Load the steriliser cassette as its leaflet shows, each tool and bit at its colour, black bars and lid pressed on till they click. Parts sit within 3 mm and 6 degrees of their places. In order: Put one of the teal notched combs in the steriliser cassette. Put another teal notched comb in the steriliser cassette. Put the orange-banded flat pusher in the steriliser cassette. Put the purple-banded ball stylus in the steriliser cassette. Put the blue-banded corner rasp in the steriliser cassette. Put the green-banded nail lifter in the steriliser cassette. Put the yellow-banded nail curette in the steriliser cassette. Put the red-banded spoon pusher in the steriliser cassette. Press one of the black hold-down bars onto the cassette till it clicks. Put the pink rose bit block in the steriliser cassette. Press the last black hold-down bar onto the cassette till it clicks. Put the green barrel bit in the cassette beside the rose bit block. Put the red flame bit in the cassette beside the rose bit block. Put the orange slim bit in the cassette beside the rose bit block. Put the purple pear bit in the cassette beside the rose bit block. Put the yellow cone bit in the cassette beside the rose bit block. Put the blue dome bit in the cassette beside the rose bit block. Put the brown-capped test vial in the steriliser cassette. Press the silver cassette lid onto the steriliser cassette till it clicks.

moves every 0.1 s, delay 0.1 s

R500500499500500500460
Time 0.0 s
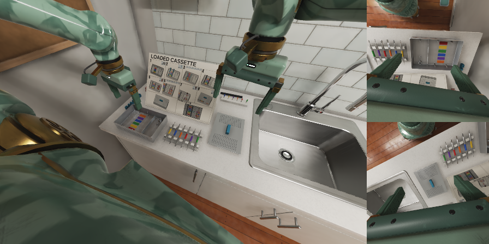C550 R536558314500600500416500554110e583502259 L446578338500600501416500554110e398490296 E534550

R506500498500506500460
R515500497500516500460 L500499499
R524501495500525500460
R531501493500532500500
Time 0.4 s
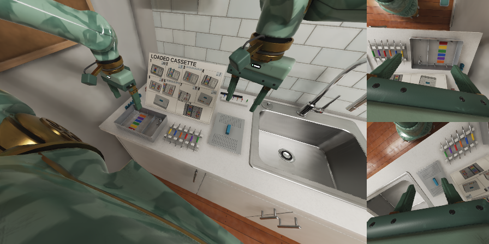C550 R539558314500600500423500563058e585502258 L446578338500600501416500554110e398490296 E534550

R534501493500536500500
R535501493500537500500
R535502493500537500500 L500500500
R534502492500536500500
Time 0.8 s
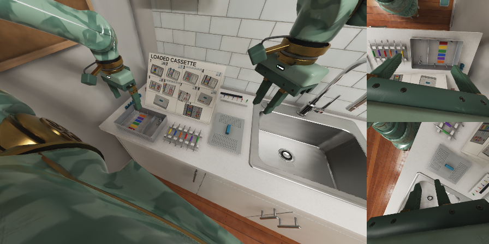C550 R555559311499600500471500596030e595503251 L446578338500600501416500554110e398490296 E534550

R534501492500536500500
R535501493500537499500
R535501493500537499500
R534501493500537500500
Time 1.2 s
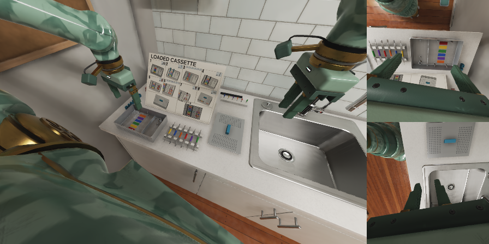C550 R569559308500600500520500598030e603504244 L446578338500600501416500554110e398490296 E534550

R534501493500536500500
R535502493500536500500
R535501493500537500500
R534501492500537499500
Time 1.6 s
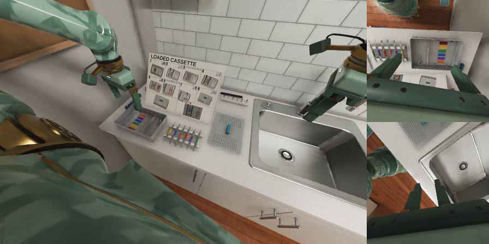C550 R586560305499600501574500567030e610506238 L446578338500600501416500554110e398490296 E534550

R534502492499536499500
R534501493500536500500
R534501493500537500500
R535502493500537500500
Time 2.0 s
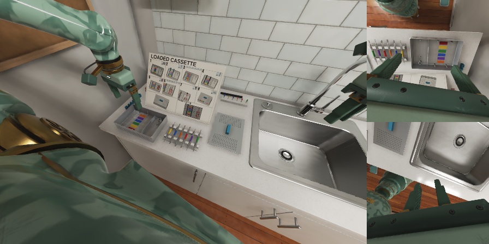C550 R601561302500600501598500518030e614508232 L446578338500600501416500554110e398490296 E534550

R535502493500536499500
R534501493500536499500
R534501493500536500500
R534502493500537500500
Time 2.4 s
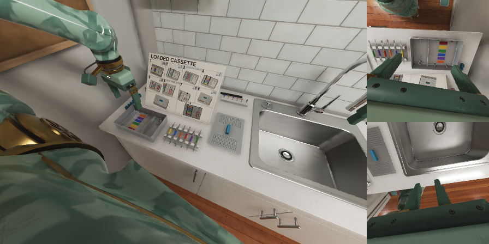C550 R616562300500600500593500462030e618510228 L446578338500600501416500554110e398490296 E534550

R534502492500537499500
R534501493500536499500
R534501493500536499500
R534501493500536500500
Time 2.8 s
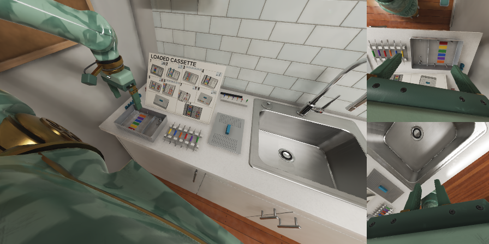C550 R631562297500600500558500419030e619512226 L446578338500600501416500554110e398490296 E534550

R531501493500533500500
R526501494500527499500
R516501496500517499500
R506500499500507499500
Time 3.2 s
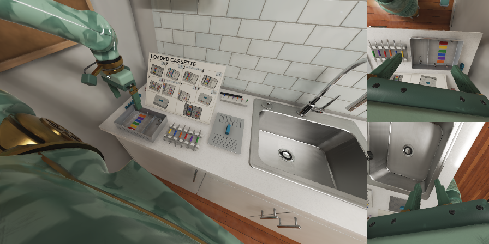C550 R644563295500600500516500401030e620514226 L446578338500600501416500554110e397490296 E534550

R501499500
hold
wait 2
B500500501
B503501509
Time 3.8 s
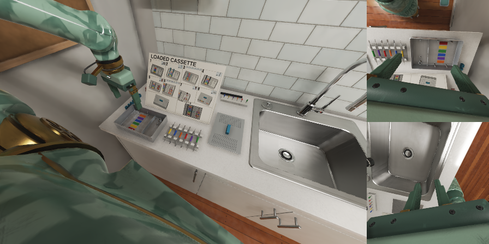C550 R645563294500600500513500401030e620515227 L446578338500600501416500554110e398490296 E534550

B507504522
B510507536
B514509549
B517510560
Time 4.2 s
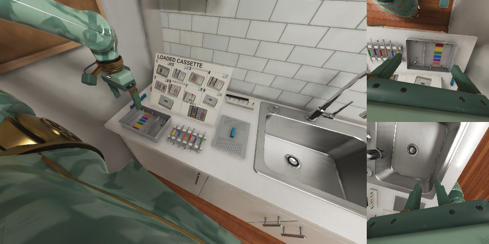C550 R645563295500600501513501401030e620515227 L446578338500600501416500554110e397490296 E534550

B519512567
B520513571
B520513572
B519513569
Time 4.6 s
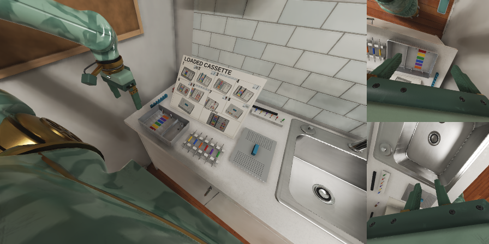C550 R645563295500600500513500401030e620515227 L446578338500600501416500554110e397490296 E534550

B518511563
B516509555
B513508543
B509506529
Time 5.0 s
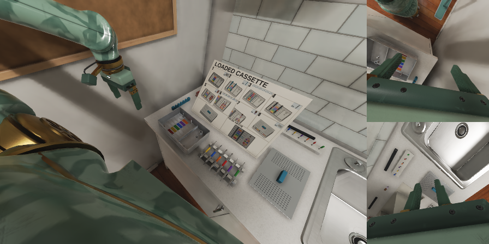C550 R645563294500600500514500401030e620515226 L446578338501600500416500554110e398490295 E534550

B504502515
hold
hold
hold
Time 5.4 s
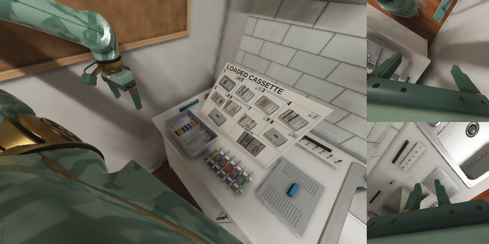C550 R645563294501600500513500401030e620515226 L447578338501600500416500554110e398490295 E534550

hold
hold
hold
hold
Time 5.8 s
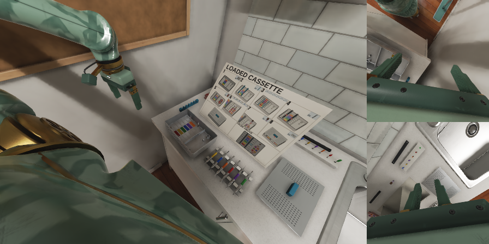C550 R645563294500600500514500401030e620515226 L446578338500600500416500554110e398490295 E534550

hold
hold
L499500500500485500500
L500499499500468500500e509490498
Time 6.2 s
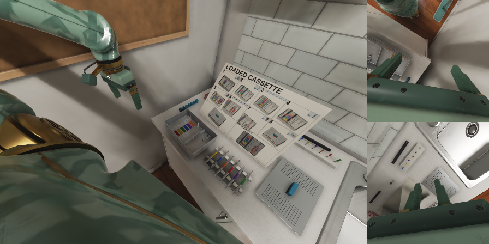C550 R645563295500600500513500401030e620515226 L446578338500600501416500554110e398490296 E534550

L500499499500459500500e505495499
L500500500500455500500e500500500
L499500500500453501500e499502502
L499500500500453501500e498502501
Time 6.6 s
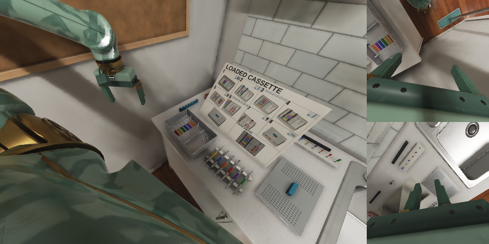C550 R645563294500600500513500401030e620515227 L446578338500600501400500499110e400487295 E534550

L500500500501453500500e501498500
L500499499501456500500e503496499
L500499499500473500500
hold
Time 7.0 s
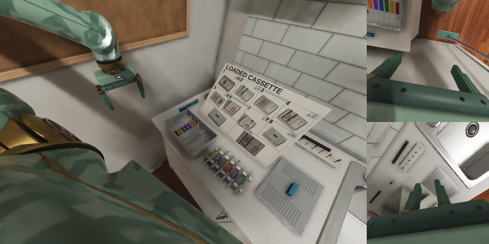C550 R645563295500600500513500401030e620515227 L446578338499600501424500435110e401487296 E534550

hold
hold
B500499496
L500500499500500500500 B500498483
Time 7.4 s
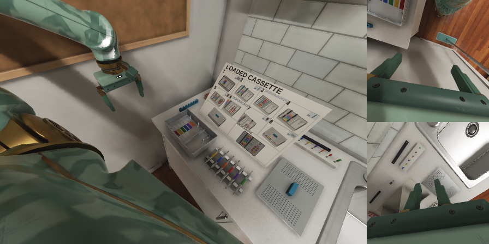C550 R645563295500600500513500401030e620515226 L447578338500600500430500429110e401487296 E534550

L500499499 B499496467
B499494452
B499493441
B499492436
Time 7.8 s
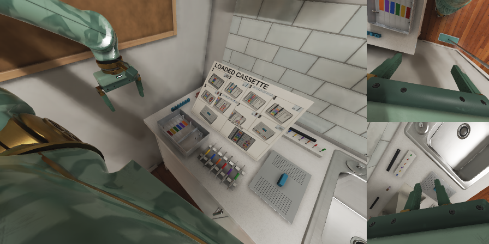C550 R645563294501600500513500401030e621515223 L446578338500600500430500429110e403486297 E534550

B499492438
B499493444
B499494455
B499496471
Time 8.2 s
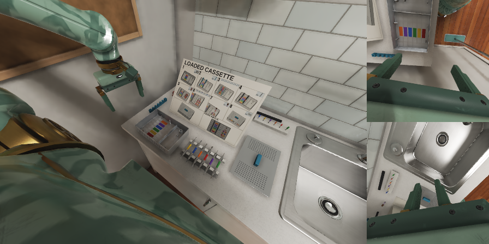C550 R645563295500600500513500401030e620515224 L446578338499600500430500429110e402486297 E534550

hold
hold
hold
L500500500
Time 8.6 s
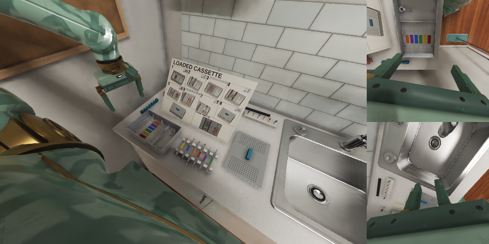C550 R645563295500600500514500401030e620515227 L446578338499600500430500429110e401486296 E534550

hold
hold
hold
hold
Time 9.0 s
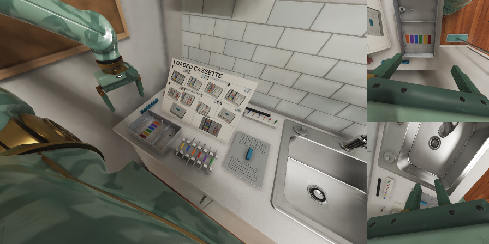C550 R645563295500600500513500401030e620515227 L446578338500600500430500429110e401486296 E534550

L500500500500501500500
L499500502500504500500
L497501505500509499500e489513503
L495502508499516499500e482524506
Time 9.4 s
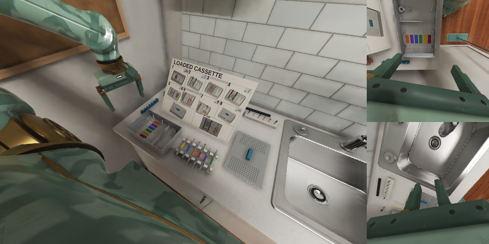C550 R645563295500600500513500401030e620515227 L446578339500600500428500431110e401487296 E534550

L494504512499522499500e479533510
L493506515499526499500e478540512
L494508518500530499500e479548514
L495511520500533499500e484552516
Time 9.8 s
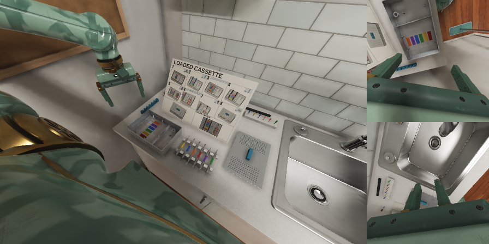C550 R645563295500600500514500401030e620515227 L444579344501600499410501457110e392501299 E534550

L497513521501535499500e489557517
L499515521501535500500e495559518
L502516521501533501500e503554519
L505515519501531501500
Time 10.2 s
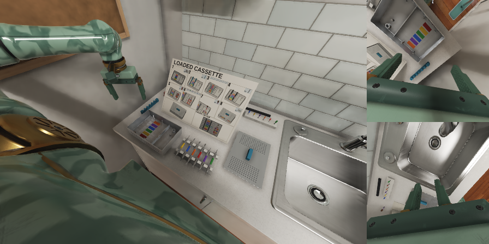C550 R645563295500600500513500401030e620515227 L442585353503600499400503507110e386525306 E534550

L507513517501528501500e510543515
L507510514502522501500e511534512
L506507510502516501500e510524509
L504505505501510501500
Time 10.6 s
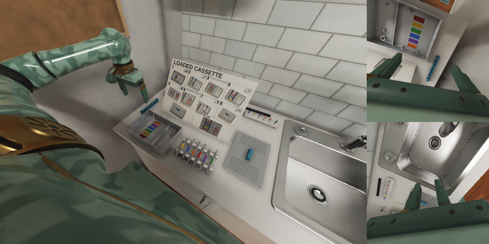C550 R645563295500600500513500401030e620515226 L444590361501600499412501547110e390543313 E534550

hold
L500500500
L499500500500500500500
hold
